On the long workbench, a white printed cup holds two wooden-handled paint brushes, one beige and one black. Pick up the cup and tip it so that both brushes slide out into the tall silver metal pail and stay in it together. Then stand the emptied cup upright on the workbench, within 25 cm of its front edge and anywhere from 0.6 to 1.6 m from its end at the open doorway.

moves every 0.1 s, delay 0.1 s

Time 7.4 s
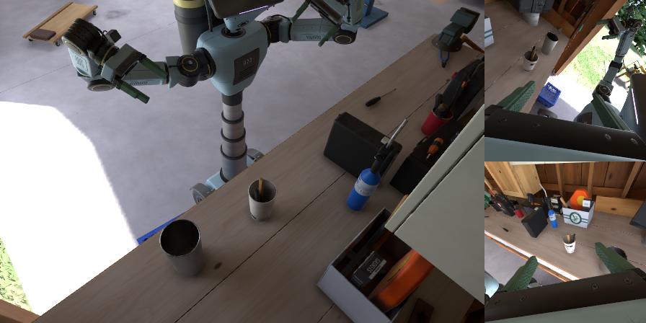C552 R441638419581553477477492403110e374667471 L551638487433554448427465558110e606669554

hold
Re499495505
Re497488515
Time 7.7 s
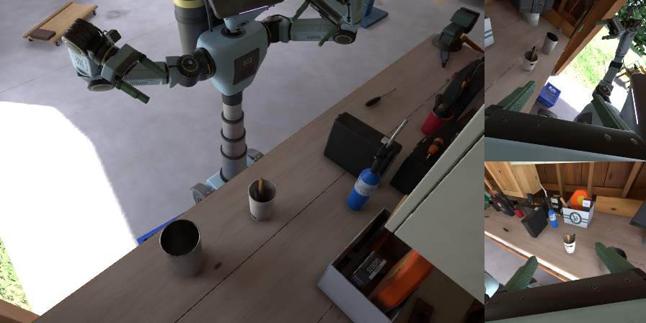C552 R441638418581553477477492403110e374667472 L551638487433554449427465559110e606669554

Re497482520
Re498481521
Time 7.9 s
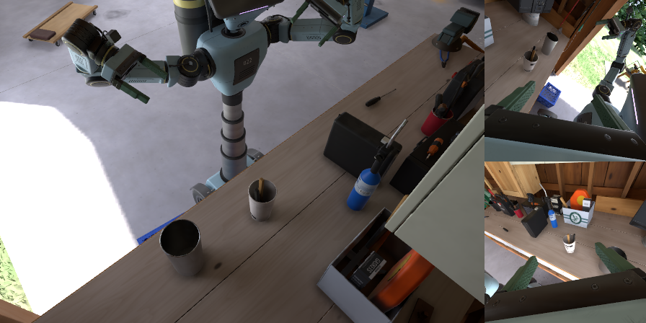C552 R441638419581553477477492403110e373663476 L551638487433554449427465559110e606669554

R503503499e499485518
R512513493500501499500e498498508
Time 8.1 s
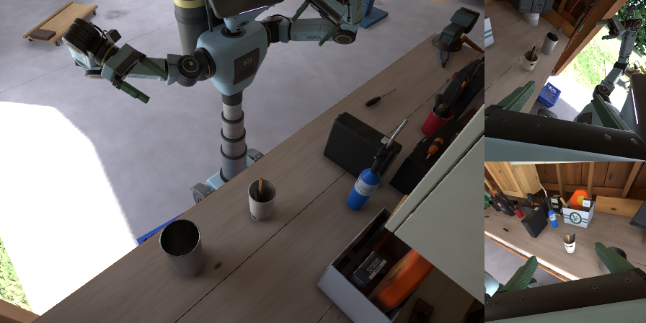C552 R442638418581553477477492403110e373659481 L551638487433554449427465559110e606669554

R522524488500502497500e497508499
R529532485499503496500
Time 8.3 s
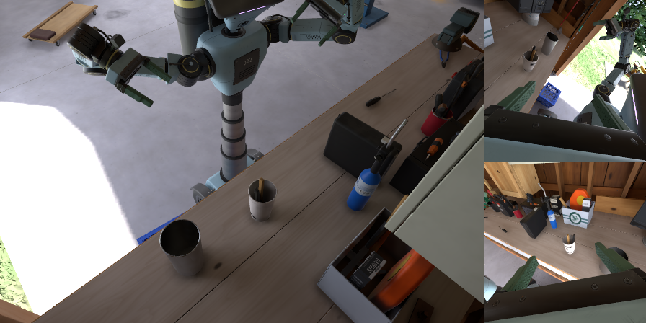C552 R446643416582552475476493403110e373661480 L551638487433554449427465559110e606669554

R532538485499503496500
R532541487499503496500
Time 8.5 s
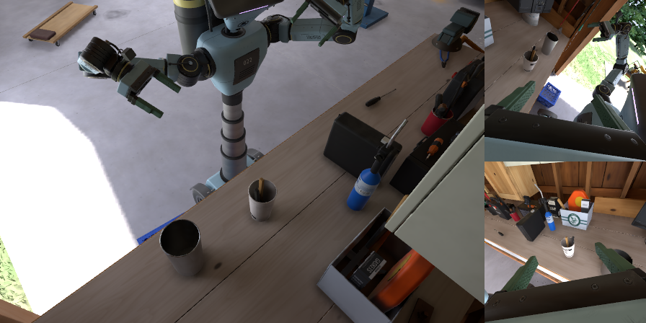C552 R453651413583549473473493404110e372664479 L551638487433554449427465559110e606669554

R531542489500503496500
R530544491500503496500
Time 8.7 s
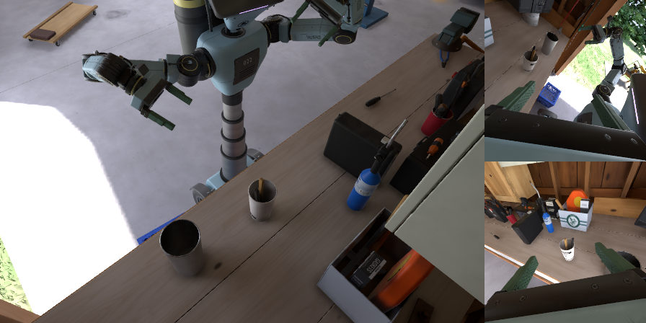C552 R460660410584547471471493405110e372666479 L551638487433554449427465559110e606669554

R529545492499503496500
R528546493499504496500
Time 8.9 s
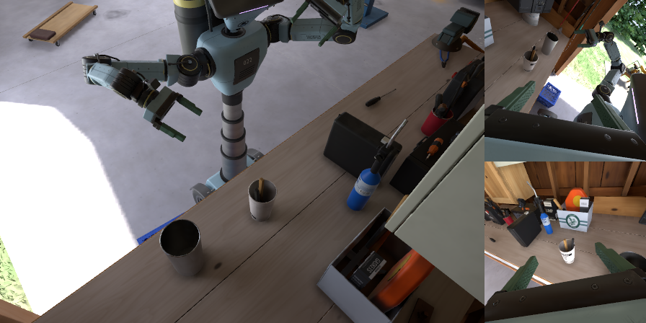C552 R466670408584544469468494405110e371668478 L551638487433554449427465559110e606669554

R527547494499504496500
R526548495499503495500
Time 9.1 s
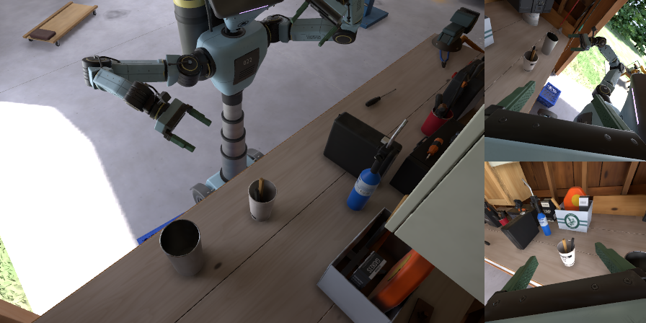C552 R472680407585541466465494406110e372668476 L551638487433554449427465559110e606669554

R524548496500503495500
R523549497500503496500
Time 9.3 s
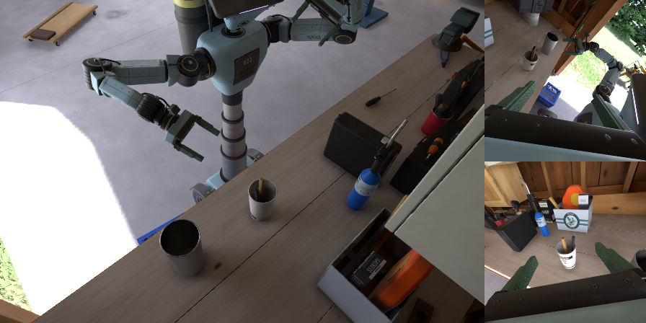C552 R478690406586538465463496407110e373669473 L551638487433554449427465559110e606669554

R522549497499504496500
R522549498499504496500
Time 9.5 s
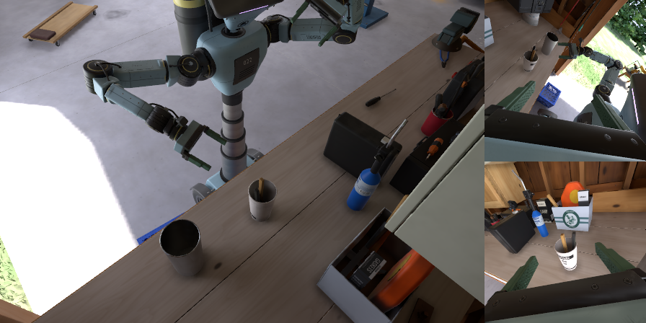C552 R483701405586535462461496408110e375669468 L551638487433554449427465559110e606669554

R521549498500503496500
R521549497500503496500
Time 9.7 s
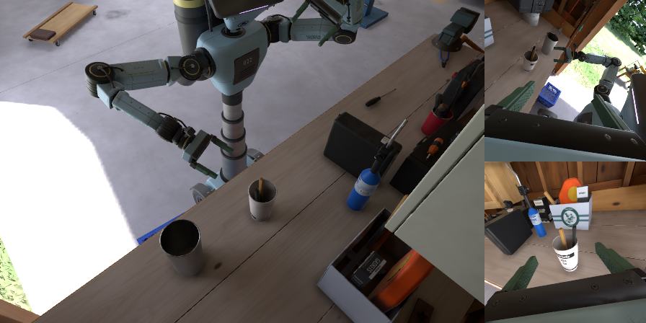C552 R487712405586532460459498409110e380668462 L551638487433554448427465558110e606669554

R519549495499504496500
R517549495500504496500
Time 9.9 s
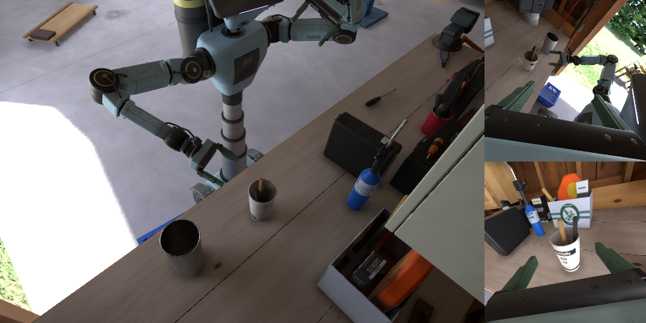C552 R492722404586529458456498410110e384671454 L551638487433554448427465558110e606669554

R516546494500503496500
R514540494500502497500
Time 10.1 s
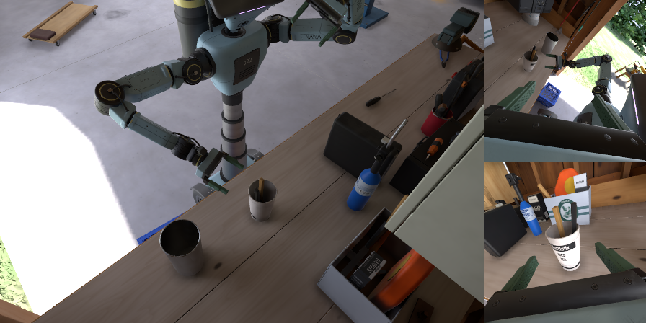C552 R496732403586527456454500411110e387681449 L551638487433554449427465558110e606669554

R510530496
R505515498
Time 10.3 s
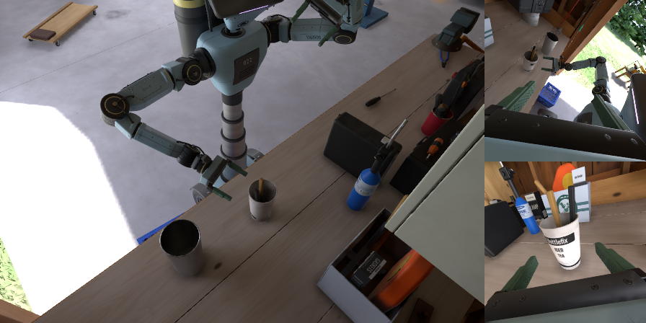C552 R498739401585526455453500412110e389689447 L551638487433554449427465558110e606669554

hold
R500500500
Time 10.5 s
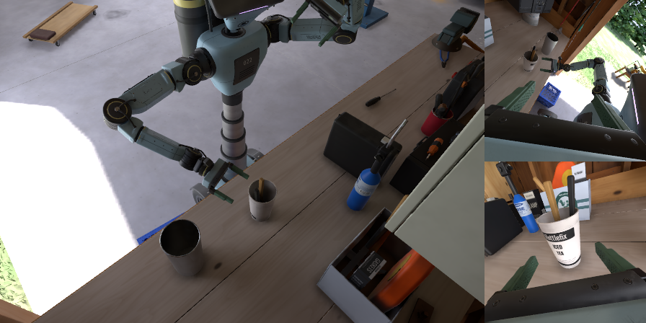C552 R498740401585526455453500412110e389690447 L551638487433554449427465559110e606669554

hold
hold
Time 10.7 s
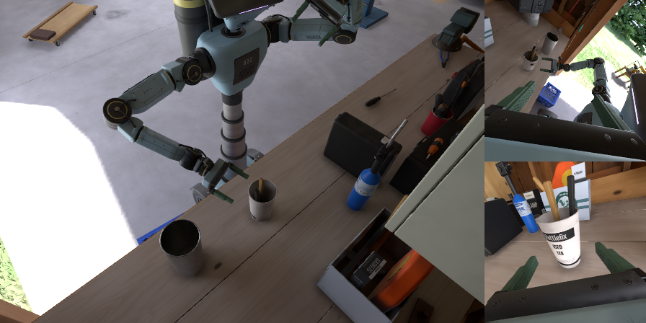C552 R498740401585526455453500412110e389691447 L551638487433554449427465559110e606669554

R511505495
R523510489
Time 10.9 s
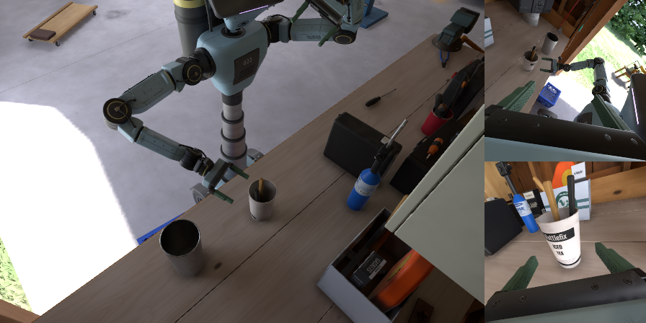C552 R500741401585526455453500412110e390693446 L551638487433554448427465559110e606669554

R532513485
R535513483
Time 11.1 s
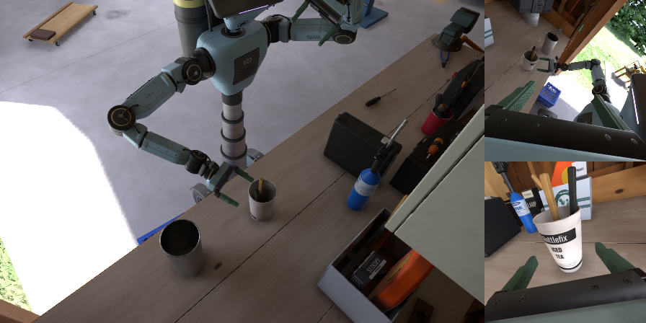C552 R507744397585526455453501412110e394702444 L551638487433554449427465559110e606669554

R534512484
R530510486
